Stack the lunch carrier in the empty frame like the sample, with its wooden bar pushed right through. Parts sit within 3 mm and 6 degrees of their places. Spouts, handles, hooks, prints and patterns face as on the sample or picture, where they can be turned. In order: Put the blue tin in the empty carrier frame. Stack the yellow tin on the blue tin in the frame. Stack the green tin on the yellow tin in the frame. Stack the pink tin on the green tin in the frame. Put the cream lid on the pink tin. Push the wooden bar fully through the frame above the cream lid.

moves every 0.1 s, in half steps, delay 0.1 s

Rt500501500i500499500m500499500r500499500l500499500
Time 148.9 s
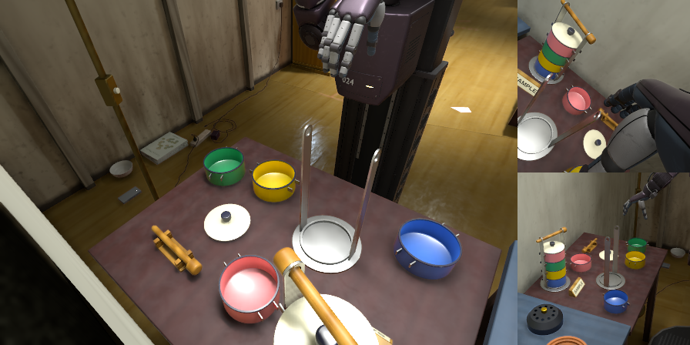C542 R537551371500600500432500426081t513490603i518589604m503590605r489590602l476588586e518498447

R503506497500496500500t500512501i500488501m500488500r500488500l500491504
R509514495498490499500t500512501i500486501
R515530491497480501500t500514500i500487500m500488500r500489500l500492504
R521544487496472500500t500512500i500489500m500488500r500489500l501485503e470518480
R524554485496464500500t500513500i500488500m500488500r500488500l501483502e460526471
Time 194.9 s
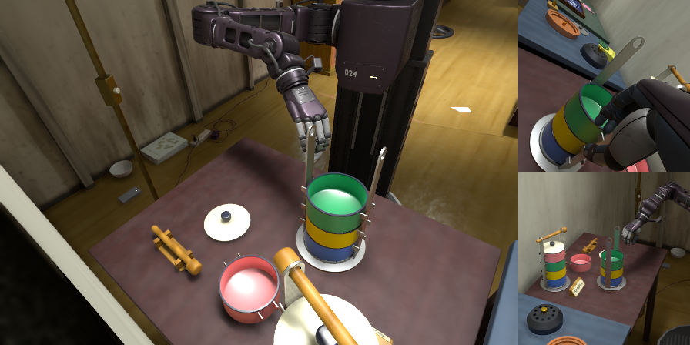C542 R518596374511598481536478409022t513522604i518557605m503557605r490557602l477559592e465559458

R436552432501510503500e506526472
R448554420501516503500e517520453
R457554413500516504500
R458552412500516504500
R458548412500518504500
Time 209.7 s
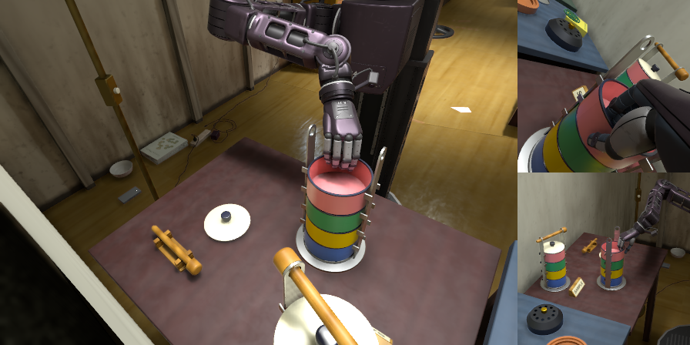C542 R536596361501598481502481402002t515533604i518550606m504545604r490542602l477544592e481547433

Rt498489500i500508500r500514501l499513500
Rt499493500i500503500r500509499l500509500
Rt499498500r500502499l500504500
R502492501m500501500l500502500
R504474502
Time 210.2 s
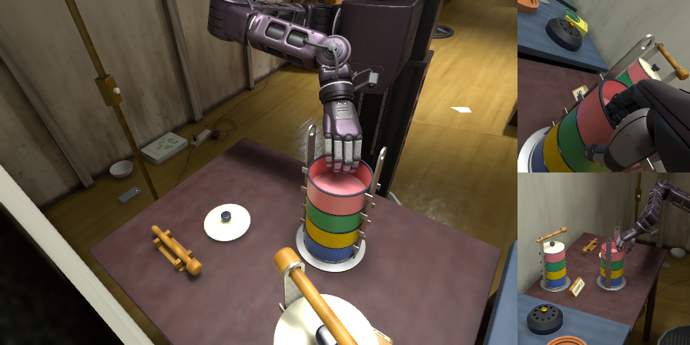C542 R536596361501598481502481402022t513522604i518557606m504556605r490557602l477558592e481547433

R505456502t500492500i500508499m500509500r500509500l500509500
R508444508
R513448521i500506500
R521464542e500466520
R512490551501502498500e492480523
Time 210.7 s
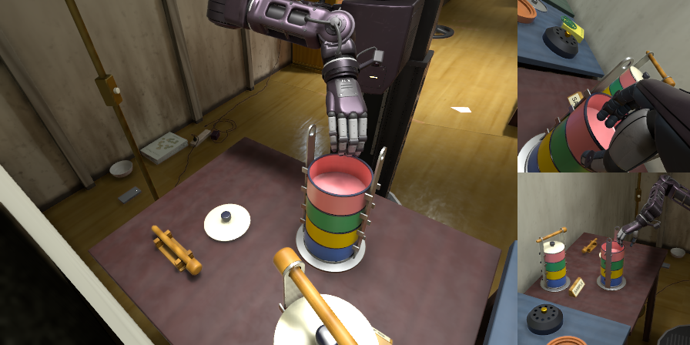C542 R538585365501598481502481402038t513514604i518565605m504565605r490566602l477567592e481539436

R487514549499504497500
R453536538500506496500
R424552528498510495500
R408560520498512495500
R401564515500514496500e453552567
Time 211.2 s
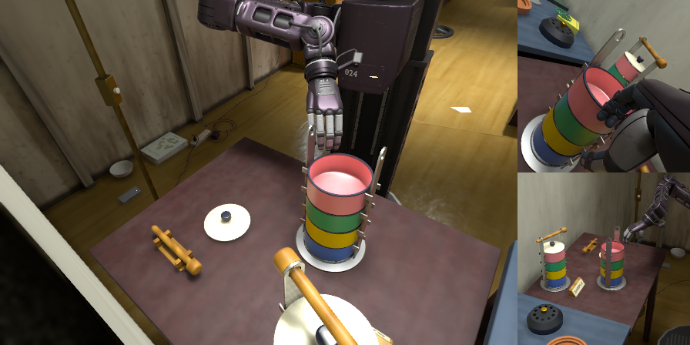C542 R525594374504598479494480402039t513514604i518565606m504565605r490566602l477567592e471547447

R400564508503516497500
R400564498507518499500
R401564487509518500500
R400562478513520501500
R403562472514522502500e497522497
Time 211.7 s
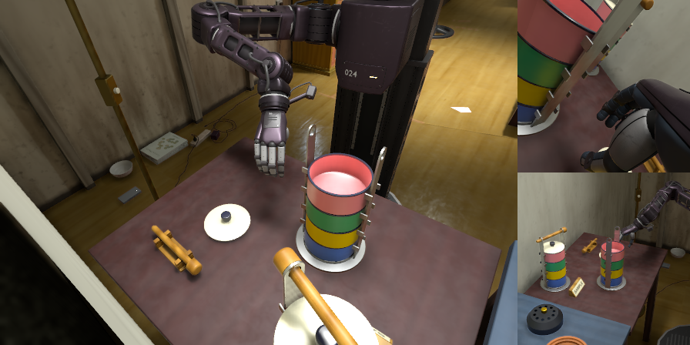C542 R500610373503599485480486403039t513514604i518565606m504565605r490566602l477567592e465557457

R403562468514524502500e504516482
R406560469514522502500
R412554472514522502500
R425546476513518501500
R447534481508514501500
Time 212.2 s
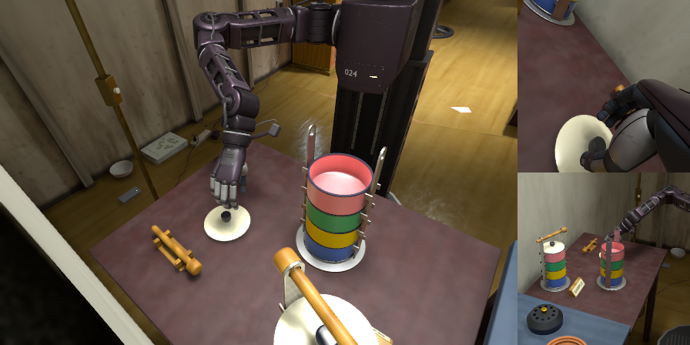C542 R477625366501600498462498407039t513514604i518565606m504565605r490566602l477567592e466562451

R470520489505508502500
R487506494
R498500499
hold
hold
R502512501
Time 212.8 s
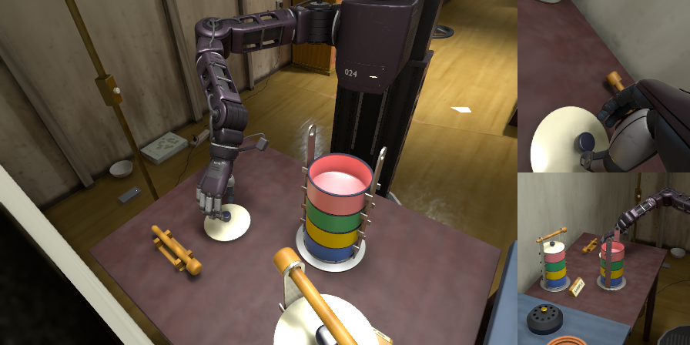C542 R472628365500600500459500409039t513514604i518565606m504565605r490566602l477567592e467563449

R502526501
R504532502498502499500
R504528502t500505500i500495500m500496500r500495500l500495500
R502520501500500500500
R502510501t500505500i500494500m500496500r500495500l500495500
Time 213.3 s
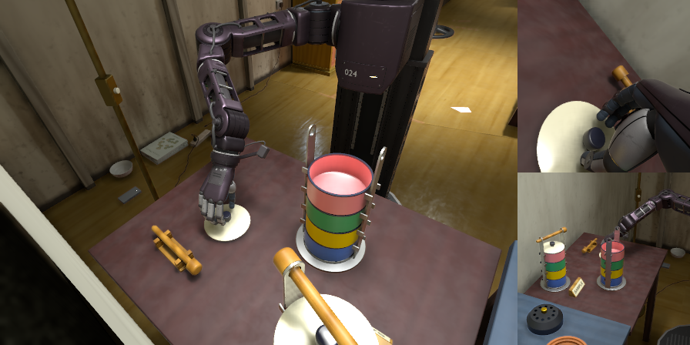C542 R472634365500600499458500409034t513516604i518562606m504563605r490563602l477564592e467568449

R502504501t500504500i500494500m500496500r500495500l500495500
Rt500504500i500494500m500496500r500495500l500495500
Ri500494500m500496500r500495500l500495500
Rt500504500i500494500m500496500r500495500l500495500
Rt500504500i500498500m500496500r500495500l500495500
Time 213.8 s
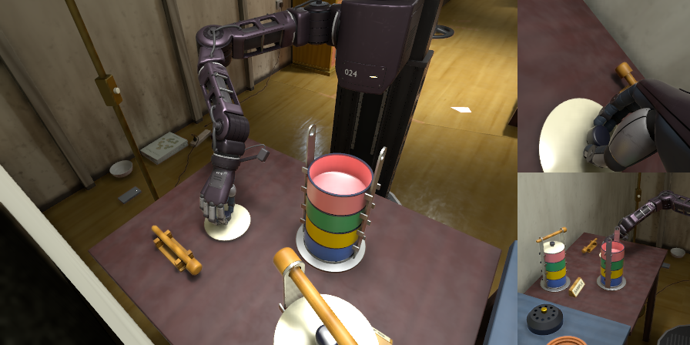C542 R472635365500600500459500409021t513521604i518554606m504557605r490555602l477557592e467568449

Rt500499500m500496500r500495500l500495500
Rm500496500r500495500l500495500
Rt500505499i500495499m499500500r500496500l500496500
Rt501514497i499492498m500500499r500497500
R505492504500498500500t501517496i499492498m500499499
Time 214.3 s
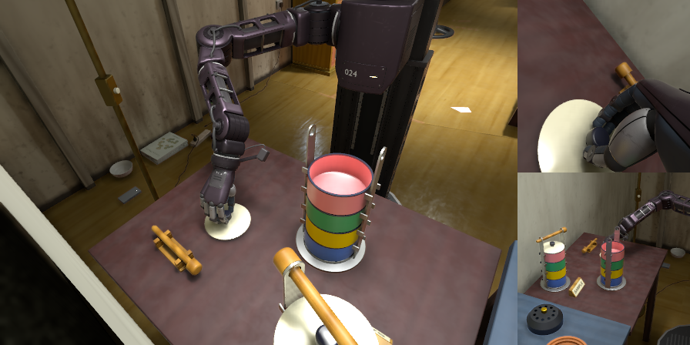C542 R472635365500600500458500409019t513521605i518552606m503553605r490548602l477549592e467568449

R509478510502494501500t501514496i499492497m500497499
R514456522503488503500i500490497m500496499r500499500l500499500e493462521
R522434534507482505500t501512497
R532418542508480506500t501513497m500495498
R544410544508478506500t502515496i499489497m500494498
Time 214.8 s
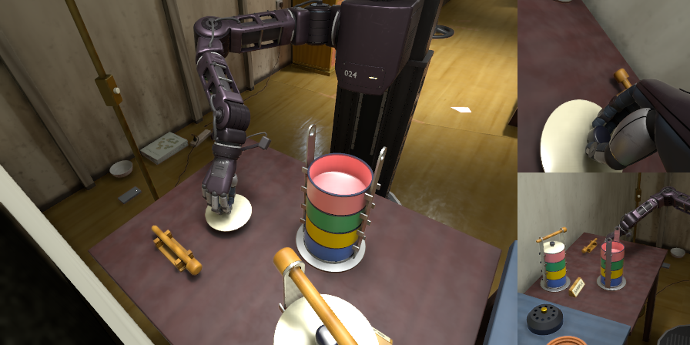C542 R475626370498600503467502406016t512524604i519552606m503554605r490546602l477548592e466559454

R558410541507480503500t502517495i498489496
R572416536504484502500t502517494i498488496
R583422530502488501500e507452510
R590430524e513450495
R597436519501498498500e518452484
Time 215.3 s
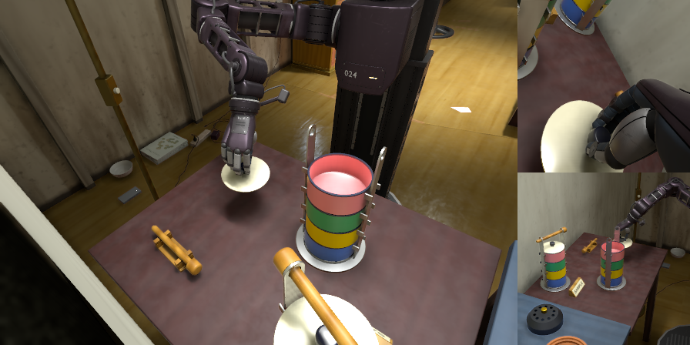C542 R490606379494600505480504402016t512525604i517551606m503554605r490546602l477548592e466547459

R600440516499500497500e523454477
R600442516
R600442516498500499500
R600444516499500497500e538446469
R601442514497500497500e552428471
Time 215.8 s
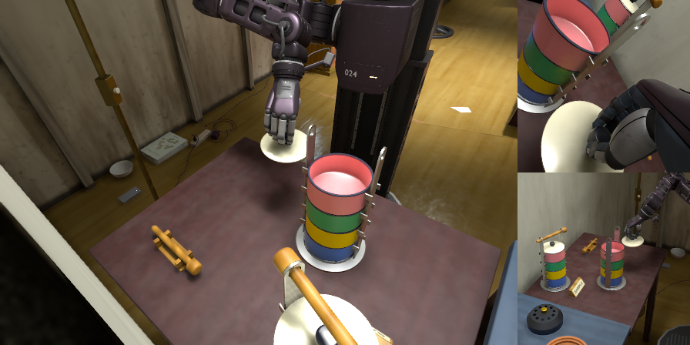C542 R515591384496600504480503402016t512525604i517551606m503554605r490546602l477548592e474535451

R595446503499504497500m501493497e561428466
R591450483496508498500e574430461
R573462454497512497500e578444452
R551474424497518497500e576466442
R528488407497522497500
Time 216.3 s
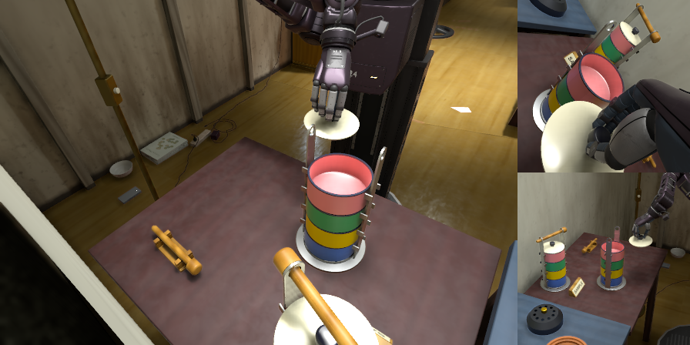C542 R536579379498600502474501404016t512525604i517551606m503554605r490546602l477548592e492520441

R512500405496522498500
R503502420496520498500
R500502441498514499500
R499502467498508499500
R499500487
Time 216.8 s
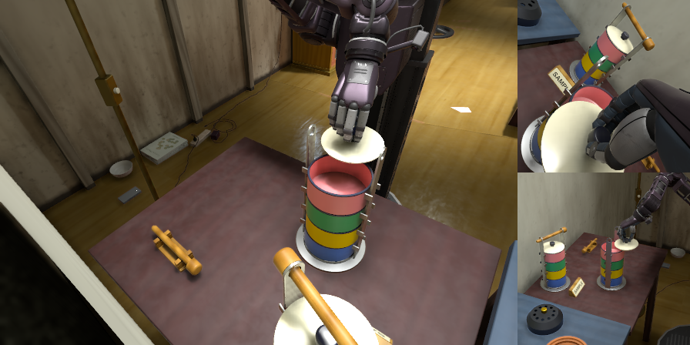C542 R538579360500600501459501409016t512525604i517551606m503554605r490546602l477548592e501523429

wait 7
R502500501
hold
hold
hold
R492502488495500502500
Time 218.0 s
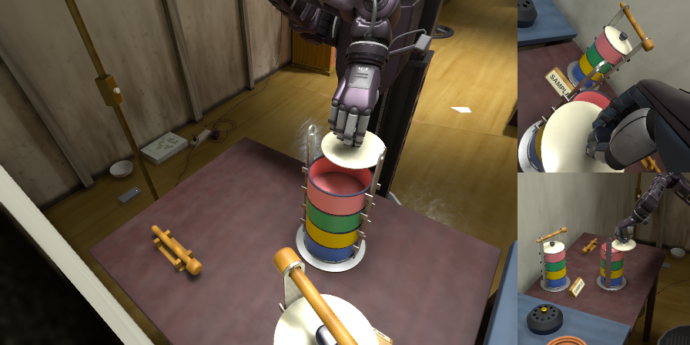C542 R538580359500600500458500409016t512525604i517551606m503554605r490546602l477548592e501523429

R484504473490500502500
R477508463491502500500
R475508463494502499500e498514490
R478510466496500500500e500512491
R481510474
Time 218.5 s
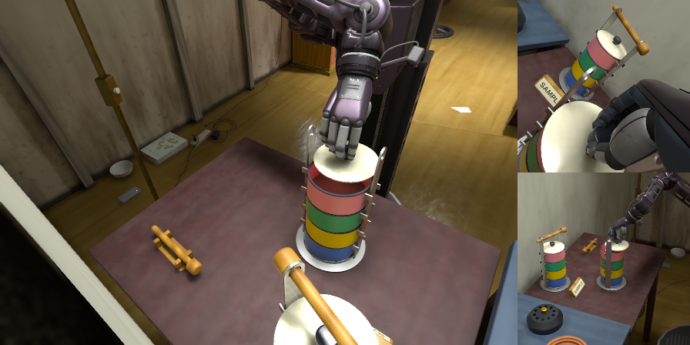C542 R533582351500600494458495410016t512525604i517551606m503554605r490546602l477548592e500527427

R489514484
R496516494t501512497i500491497m501495498
R502514501t500504499i500497499m500498499
R504508502t500499500i500501500m500501500r500501500l500501500
Rt500497500i499503500m500503500r500504500l500504500
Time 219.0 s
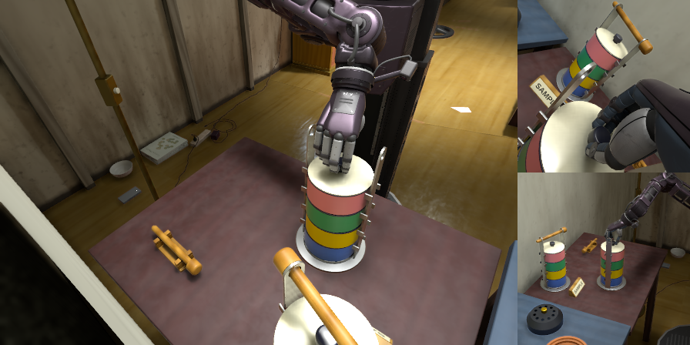C542 R531585349500600494458494409018t512523604i518552606m503555605r490546602l477548592e500529426

Rt500496500i499505500m500505500r500506500l500506500
Rt501488500i499515499m500513500r500518500l499514501
Rt501491500i500512499m500509500l500512501
Rt500495500i501507499m500504500l500509500
Rl500506499
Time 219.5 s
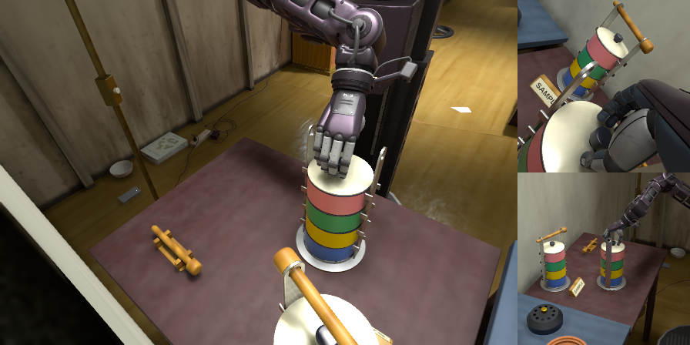C542 R531585348500600494458494409040t513513604i517566605m503566605r490565602l477563593e500529425

hold
R502490501
R501476503
R507462510t500499500m500501500r500501500l500502500
R517454525
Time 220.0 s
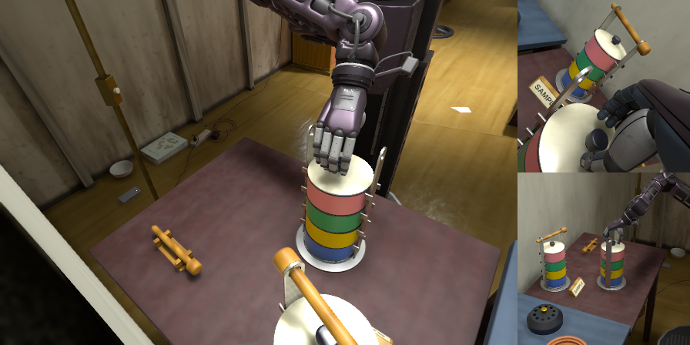C542 R531581349500600494458494410040t512513604i518566605m503565605r490566602l477567592e500527427

R532456547
R545466570e504456535
R552470584e509452539
R553464587e519442546
R546452575e526438549
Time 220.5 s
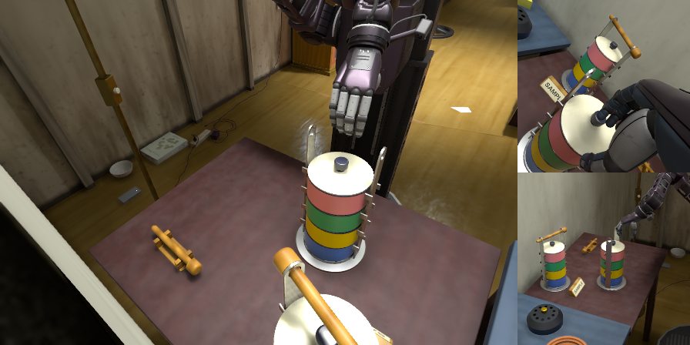C542 R541572366500600493458494410041t512512604i518566605m503566605r490566602l477569592e501516435

R536438553e527444547
R523438532e527454543
R510448513e523468532
R503468503
R501486498
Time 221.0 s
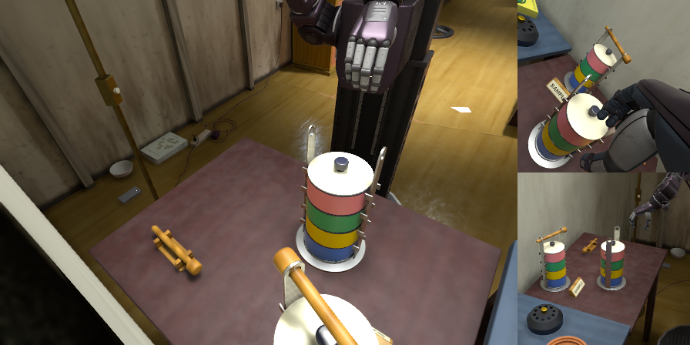C542 R546559374500600494458494410041t512512604i518566605m503566605r490566602l477569592e507506445

hold
R503500499
hold
hold
B507503503
B519507508
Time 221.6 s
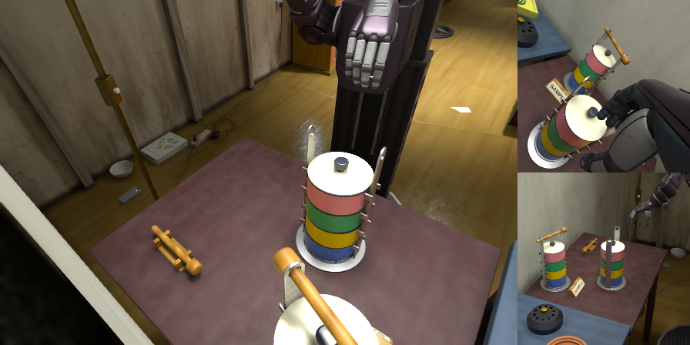C542 R546559373500600494458494409041t512512604i518566605m503566605r490566602l477569592e507506443

B533512514
B544516519
B551519522
B556520524
B558521524
